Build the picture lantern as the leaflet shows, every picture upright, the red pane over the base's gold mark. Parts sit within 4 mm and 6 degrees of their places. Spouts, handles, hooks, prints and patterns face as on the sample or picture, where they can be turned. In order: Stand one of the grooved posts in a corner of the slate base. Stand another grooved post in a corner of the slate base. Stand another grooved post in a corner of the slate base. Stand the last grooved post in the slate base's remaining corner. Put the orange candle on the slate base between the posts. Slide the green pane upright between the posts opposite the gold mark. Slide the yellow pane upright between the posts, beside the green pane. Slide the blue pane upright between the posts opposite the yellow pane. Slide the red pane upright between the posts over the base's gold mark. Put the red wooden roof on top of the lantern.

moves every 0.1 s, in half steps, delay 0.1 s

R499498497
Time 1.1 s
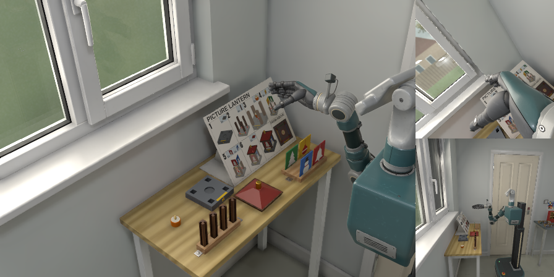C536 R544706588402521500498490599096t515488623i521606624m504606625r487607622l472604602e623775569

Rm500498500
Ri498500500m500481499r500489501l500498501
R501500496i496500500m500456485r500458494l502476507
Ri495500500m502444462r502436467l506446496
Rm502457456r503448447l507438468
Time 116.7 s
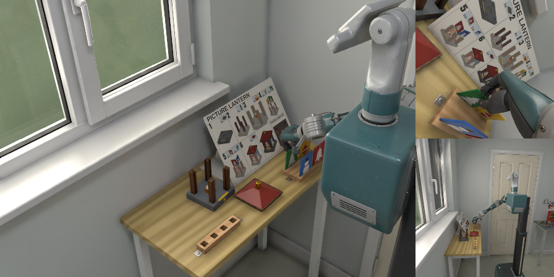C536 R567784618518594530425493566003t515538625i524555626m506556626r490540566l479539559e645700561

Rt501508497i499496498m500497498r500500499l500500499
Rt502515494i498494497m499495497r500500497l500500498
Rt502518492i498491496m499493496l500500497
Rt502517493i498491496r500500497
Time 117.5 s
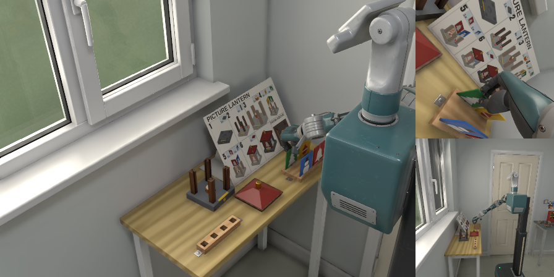C536 R567784618518594530425493566000t515540624i525553625m507554625r490540561l479540555e645700561

R498458496
R487442494r500501497l500500498
R468438486
R441448477
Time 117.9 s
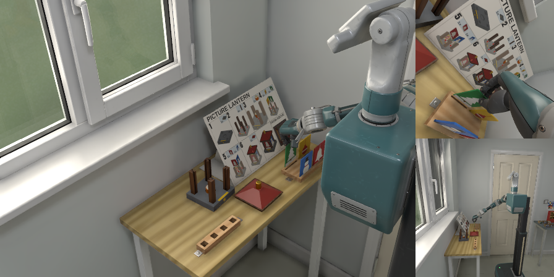C536 R564773617518594531425493566000t515540624i525553625m507554625r491541557l479540552e646695562

R416462470500498500500r499501499l500501499
R403470468
R401472467501498498500
R403472466501498498500r500502499l500501499
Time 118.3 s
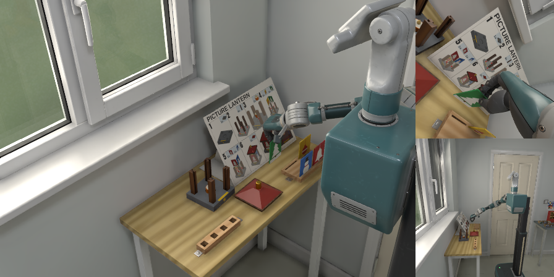C536 R547767612517594531424493565000t515540624i525553625m507554625r490542556l479541551e639701563

R403470466500498500500e422532508
R403470468500498500500
R403472468500498500500
R403474466500498500500
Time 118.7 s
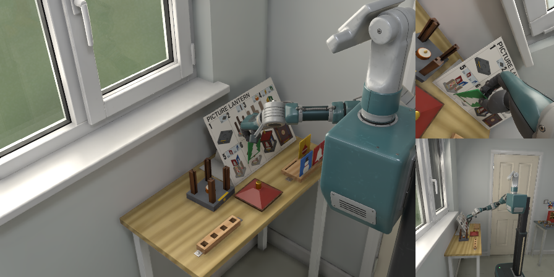C536 R524760605518593531423494563000t515540624i525553625m507554625r490543556l478542550e617711565

R403470466
R403470466502498501500
R404472467
R404472467500496500500
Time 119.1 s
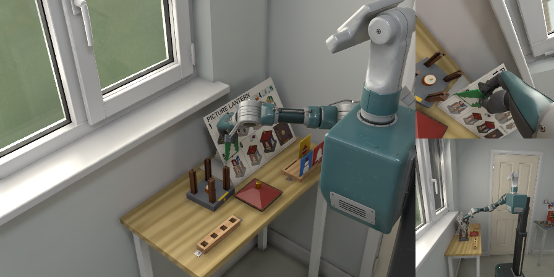C536 R506755599517593531422493563000t515540624i525553625m507554625r490543556l478542550e603714563

R404472467e406490489
R406474468
R414480471502498501500
R436494476
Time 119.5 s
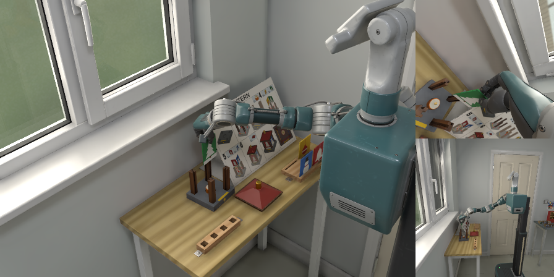C536 R486750593517593532421494561000t515540624i525553625m507554625r490543556l478542550e583713561

R464510485
R486512493
hold
hold
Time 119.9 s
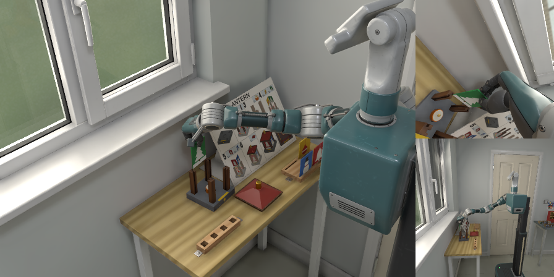C536 R479751590517593532421493561000t515540624i525553625m507554625r490543556l478542550e574712557

hold
hold
R501502496502504501500
R502506497502508504500t502517494i496490496
hold
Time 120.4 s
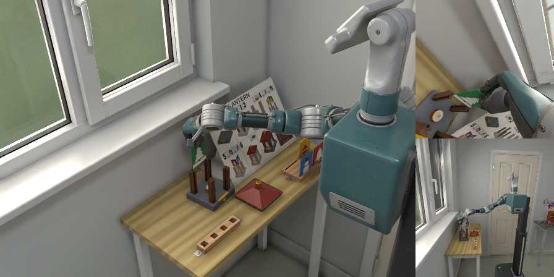C536 R479752590516593533422492562000t515540624i525553625m507554625r490543556l478542550e574713557

hold
hold
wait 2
R499504497498500499500
R499508497497498498500
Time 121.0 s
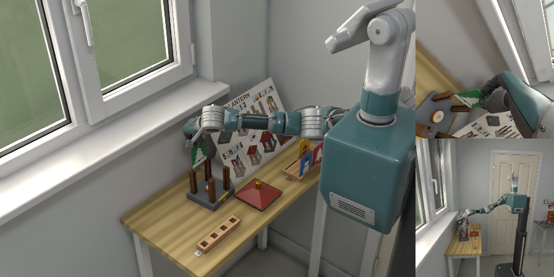C536 R479753590516593532423491563000t515540624i523553626m507554625r490543556l478542550e574713556

R499512497
R499512497
R501508496
hold
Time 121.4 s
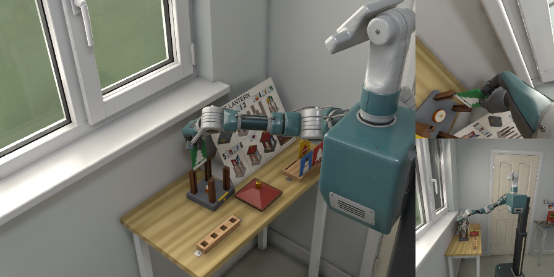C536 R479755590517594531423493563000t515540624i523553626m507554625r490543556l478542550e573714556

hold
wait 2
R502512497
R502528497
R501542496
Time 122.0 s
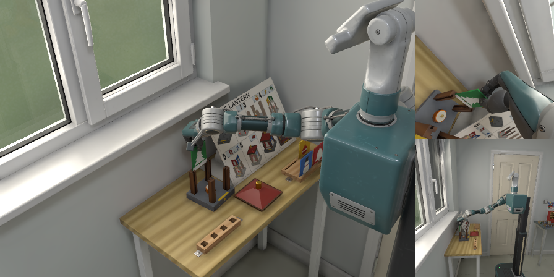C536 R479756590516594531423493563000t515540624i523553626m507554625r490543556l478542550e574714556

R499548497
R501552498
R502552497
R499546497
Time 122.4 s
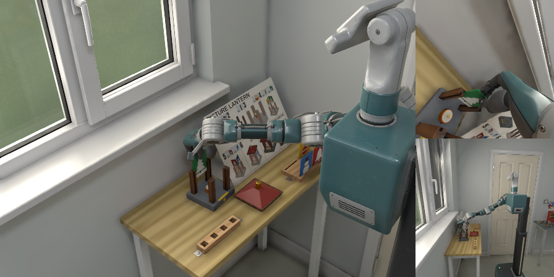C536 R479768590517594531423493563000t515540624i523553626m507554625r490543556l478542550e573718552

R499540497
R501530498e492500494
R501524496
R499518497
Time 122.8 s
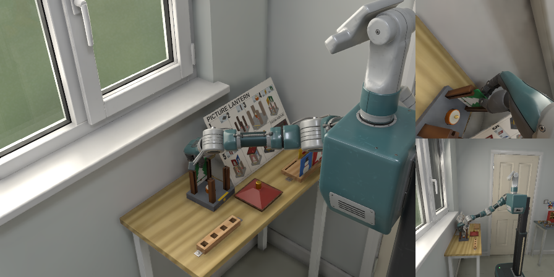C536 R479776590517594531423493563000t515540624i523553626m507554625r490543556l478542550e572719551

R501518496
R501508498
hold
hold
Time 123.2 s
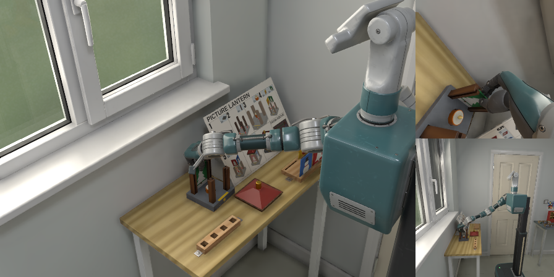C536 R479778590516594531422493563000t515540624i523553625m507554625r490543556l478542550e572719550

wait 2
Rt502509497i500495498m499496498
R501504498t500501500i500499500m500499500
Rt500499500i500501500m500501500
Rt500499500i499502500m500502500
Rt500498500i500503500m500503500
Rt500498500i500503500m500503500
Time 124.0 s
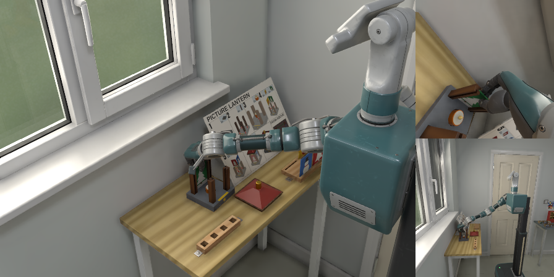C536 R479779590516594531422493563002t514538625i523554626m507555625r490543556l478542550e572719550

Rt501491499i500509500m500508500r500498504l500499503
R502496497t501491500i500509500m500508500
Rt501493500r500498507l501498506
Rt500497500i501503500r500500504l500499503
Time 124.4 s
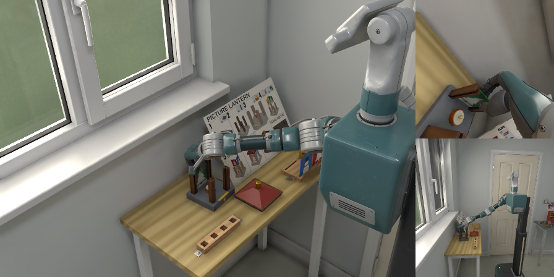C536 R479779590516594531422493563016t515531624i523562626m507562625r490542558l478541553e572719550

Rr500500504
Rl500500502
Rr500500502
Rr500500502
Rl501500502
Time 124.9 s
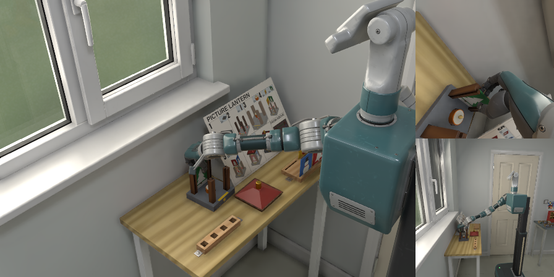C536 R479779590516594531423493563022t515528624i524565626m507565625r490541565l478539558e572719550

Rr500499501
R499488497r500499501
R499468497
R507452500
R524444507
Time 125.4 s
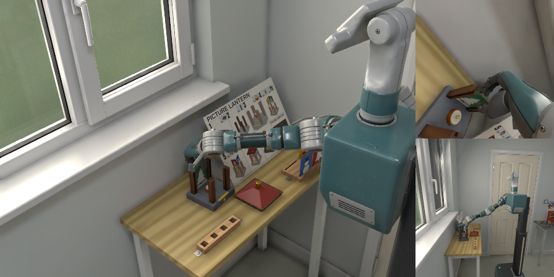C536 R479773590516594531423493563022t515528624i524565626m507565625r490540566l479539559e573719551

R549456516501502498500
R575480529
R592500536500502500500e584498533
R598506540
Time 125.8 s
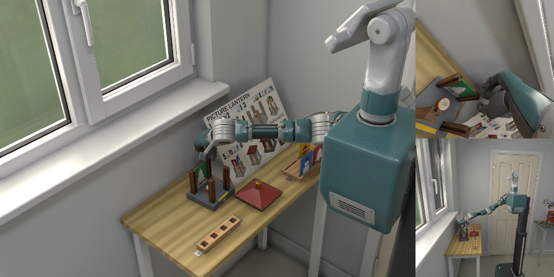C536 R491768595517593531423493563022t515528624i524565626m507565625r490540566l479539559e582718556

R600506538500502500500
R598504537
R596504536500502500500
R597504539500502500500
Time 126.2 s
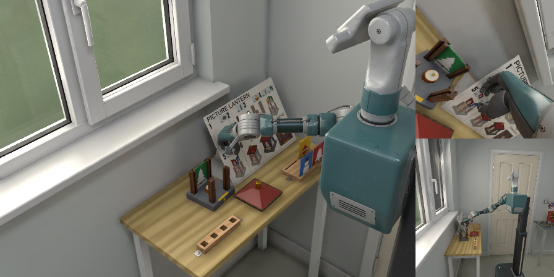C536 R511770604517593531424493564022t515528624i524565626m507565625r490540566l479539559e602717561

R597506539
R597506539500502500500e579466512
R597506539
R597506539500502500500
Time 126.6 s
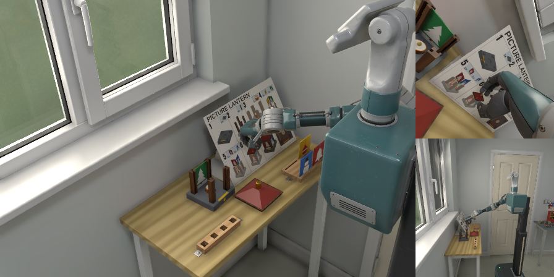C536 R534771614517594531425493566022t515528624i524565626m507565625r490540566l479539559e624710564

R598504537
R598504537500504500500
R597504539
R597506539
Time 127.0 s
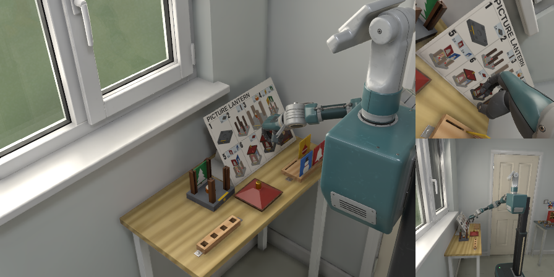C536 R555773622518594530426493567022t515528624i524565626m507565625r490540566l479539559e638701564

R597506539501502498500
R597504539
R589508536
R576518530500502500500
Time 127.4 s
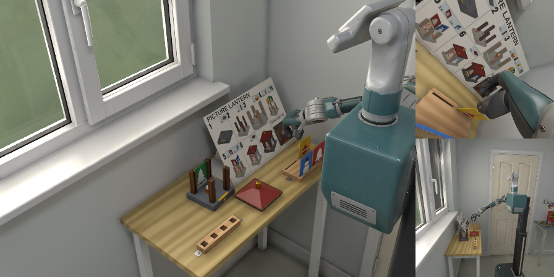C536 R573774630519594530427493568022t515528624i524565626m507565625r490540566l479539559e646694563

R553526519
R526530508
R506530499
R501530496
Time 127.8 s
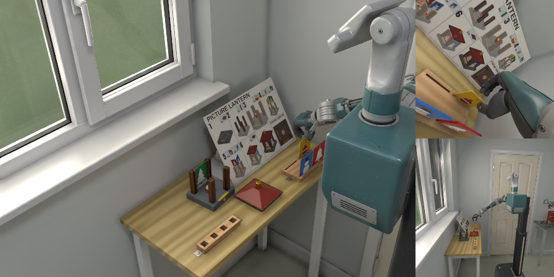C536 R582781634519594530427493568022t515528624i524565626m507565625r490540566l479539559e648693562

R499520494
R501510496
R499500497e495498504
hold
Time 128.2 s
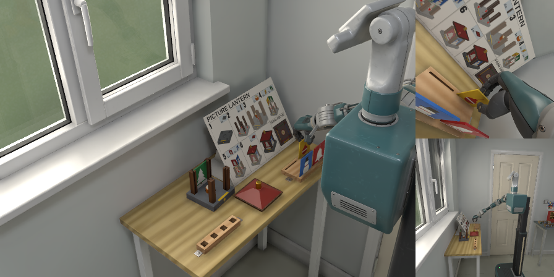C536 R582784634519594530427493568022t515528624i524565626m507565625r490540566l479539559e648695561

hold
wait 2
R501498498502500501500t500505500i500494500m500495500
R501498498501498503500
R501498498i500494500m500495500
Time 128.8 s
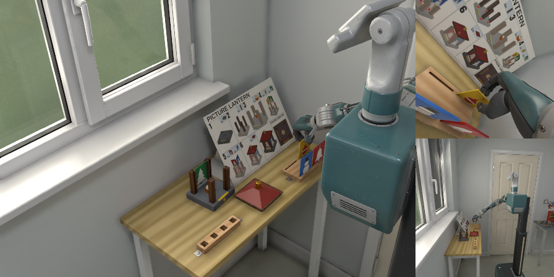C536 R582784634519594530427492568020t515529624i524564626m507564625r490540566l479539559e647694562

Rt500504500i500494500m500495500
Rt500504500i500494500m500495500
Rt500504500i500494500m500495500
Rt500504500i500494499m500495500
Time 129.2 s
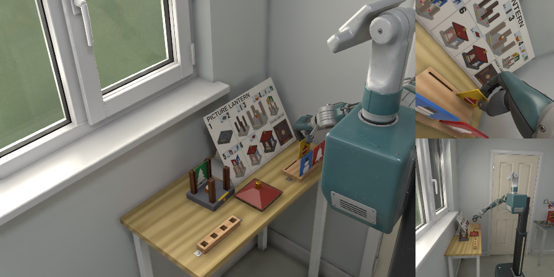C536 R582784634517594530427492568005t515535624i524555626m507556625r490540566l479539559e648694562

Rt500504500m500495500
Rt500502499m500499499
Rt501509497i498495498m499498498r500500498l500500499
Rt502515494i497492497m499495496r500500497l500500497
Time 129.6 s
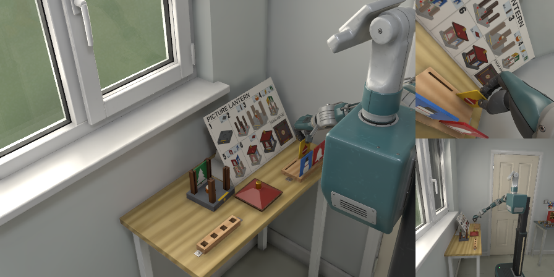C536 R582784634517594530427492568001t515537625i525552626m507553626r490540566l479539559e648694562

Rt502517494m499493497
Ri498491497r500500497
Ri498491496r500500497l501501498
R501494496l501501498
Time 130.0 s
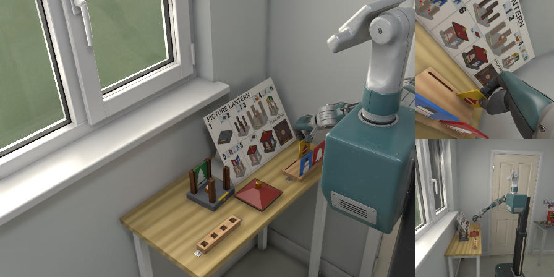C536 R582784634517594530427492568000t515538624i524552626m506553625r490540562l479540556e648694562

R501478496r500500497l501501498
R501458496l500500498
R492442490500496500500r500501497l500500498
R480436479500488500500
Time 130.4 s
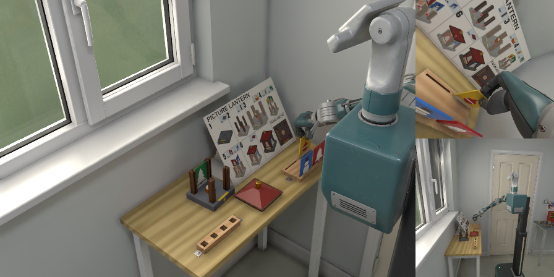C536 R582777634517594530426492567000t515538624i524552625m506553625r490540559l479540553e650689563

R458446462500478500500r499501498l500501498
R439458447500468500500
R428468439499464502500
R427468441499464502500r500501499l500501499
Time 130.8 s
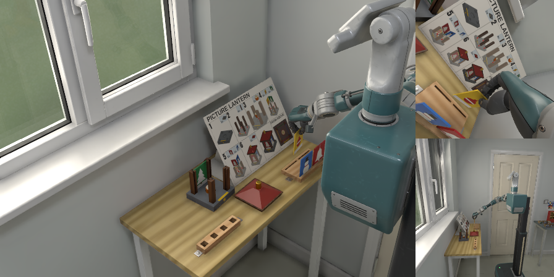C536 R572768626512594533416492553000t515538624i524552625m506553625r490541557l479541552e651684563

R428470442500462500500
R428468442500462500500
R427468444499462502500
R428468446499464502500
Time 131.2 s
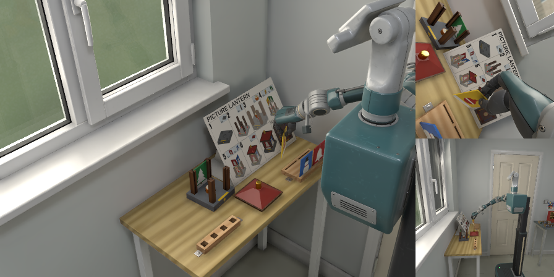C536 R554761613501594534404492526000t515538624i524552625m506553625r490542556l478542551e648683565

R427468448499464502500
R427470448500464500500
R424468449500462500500
R425468450500462500500
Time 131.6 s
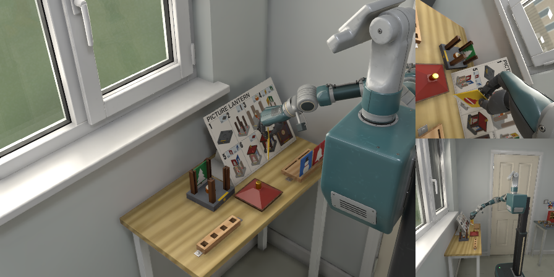C536 R540756604493594533400491503000t515538624i524552625m506553625r490542556l478542551e644685567

R424468451500462500500
R423468453500464500500
R422468455500464500500e443514517
R424468456499462502500
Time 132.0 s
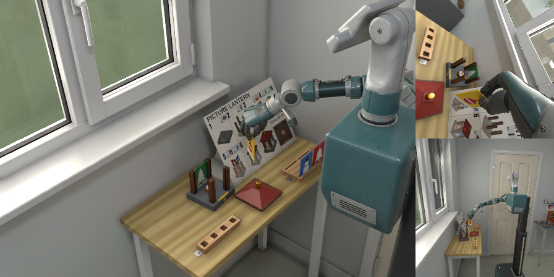C536 R522748594483594529404491473000t515538624i524552625m506553625r490542556l478542551e631690571

R421468456499462502500
R420468458500464500500
R420468461500464500500
R420468461500464500500
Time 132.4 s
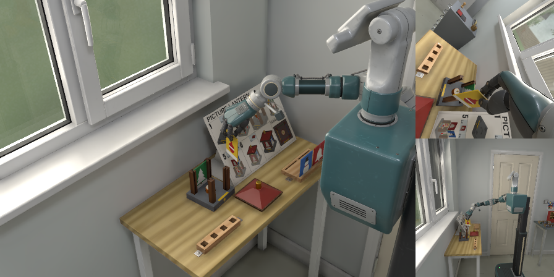C536 R507743586477594524413491451000t515538624i524552625m506553625r490542556l478542551e620693573

R419468462500462500500
R419470462500464500500
R424486466500466500500t501516494r500501499
R432506471502470501500
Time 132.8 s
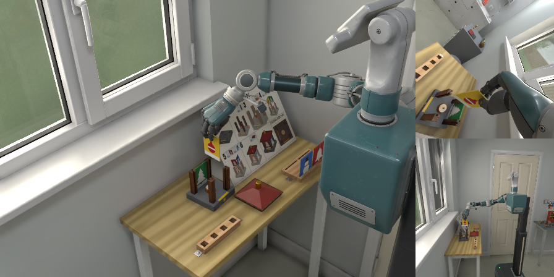C536 R487737578471594515432491428000t515538624i524552625m506553625r490542556l478542551e595696573

R455544481502480501500
R480572491
R498574496500498500500e486524485
R502550497
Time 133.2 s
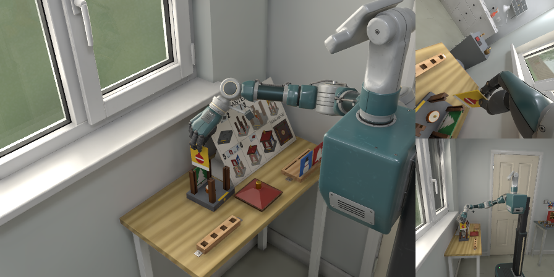C536 R481749575469594512439490421000t515538624i524552625m506553625r490543556l478542551e587700569

R502524497
hold
R499500497
R499498497
hold
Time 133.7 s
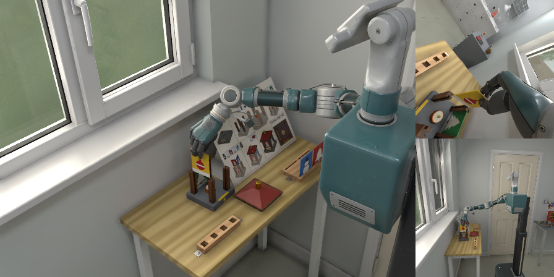C536 R481752575469594512439490421000t515538624i524552625m506553625r490543556l478542551e587701568

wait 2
R501504496502502501500
R501510496502504501500
R502516494
R501514496
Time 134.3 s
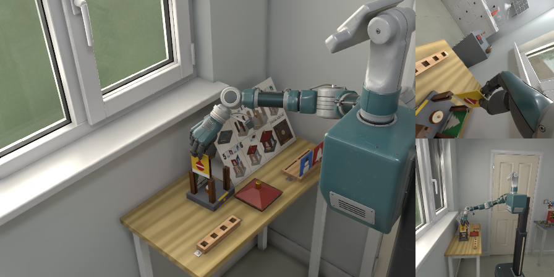C536 R481753575469594513438490422000t515538624i524552625m506553625r490543556l478542551e587702568

R501510496
hold
hold
hold
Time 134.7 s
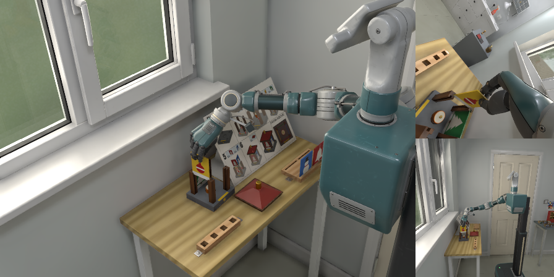C536 R481756575469594514438490422000t515538624i524552625m506553625r490543556l478542551e587703568

hold
R501512498
R502528497
R502542497
R501548496
R502552497
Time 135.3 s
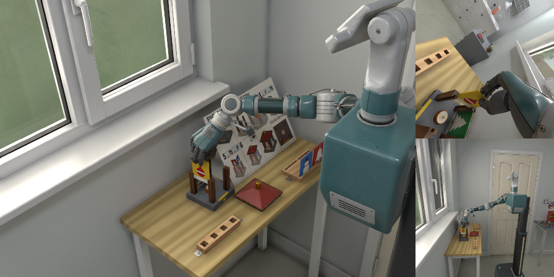C536 R481762575469594513438490422000t515538624i524552625m506553625r490543556l478542551e586707565

R501550498
R501546498
R501542496
R501532496
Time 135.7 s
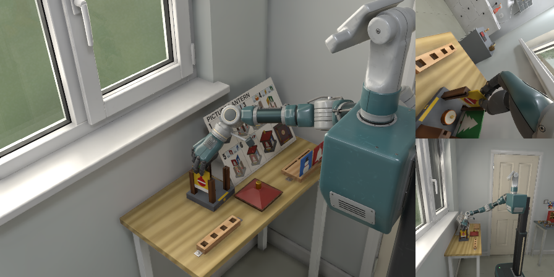C536 R481772575469594513438490422000t515538624i524552625m506553625r490543556l478542551e584710563

R502524497
R501518498
R499516497
hold
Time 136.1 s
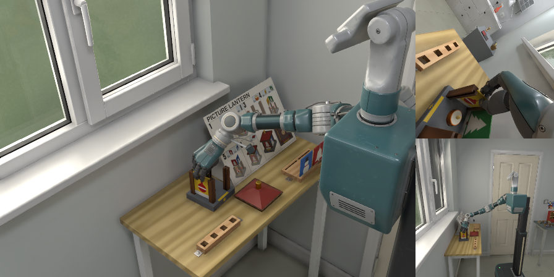C536 R482778575469594513438490422000t515538624i524552625m506553625r490543556l478542551e583712561

hold
hold
R501502498
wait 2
Rt501508497i499496498m500496498
R501504498t500499500i500499500m500499500
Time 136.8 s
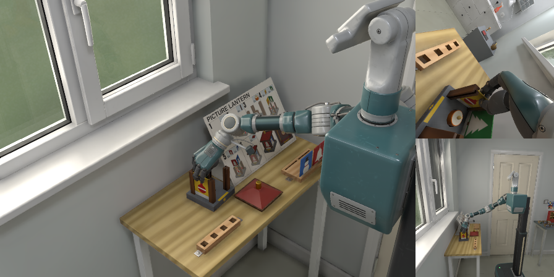C536 R481778575468594513438490422000t515538624i524552625m506553625r490543556l478542551e582713560

Ri500501500m500501500
Rt500499500i500502500m500502500
Rt500499500i500503500m500503500
Rt500498500i500503500m500503500
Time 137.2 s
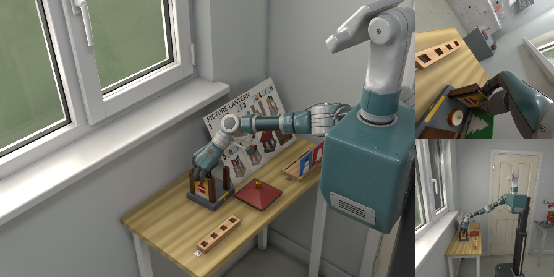C536 R481779575469594513438490422003t514536624i524554625m506555625r490543556l478542551e582713560

Rt500491500i500511500m500509500r500499504l500498503
Rm500509500r500499503l500499503
Rt501495500r500498507l501498506
Rr500499504l500499504
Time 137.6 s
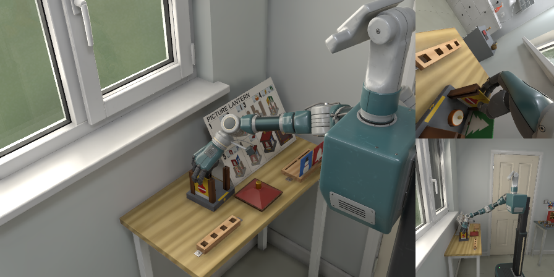C536 R481779575469594513438490422021t515528624i524564625m506564625r490541559l478541554e582713560

Ri500501500l500500503
Rm500501500r500500502l500500502
Rr500500502
hold
Rr500500502l500500501
hold
R501486496
